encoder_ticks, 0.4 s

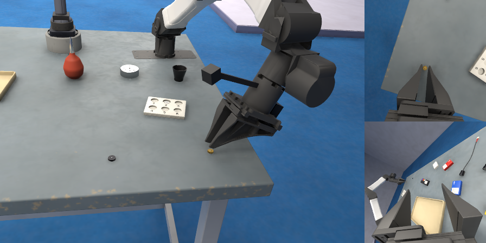R joints -63 -1 145 67 17 100, 295 -376 131, 79 56 -25, 30 -70 -65, 75. L joints -11 54 55 71 65 83, 550 280 28, 8 -41 -91, -100 -7 -5, 16. Camera 965 72 361, -79 27 -55, 26 96 10
1330,2040,3696,2805,2240,3187,75,1926,2658,2678,2857,2790,2989,16

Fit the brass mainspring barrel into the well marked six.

1330,2040,3696,2805,2240,3187,75,1926,2661,2678,2858,2790,2989,23
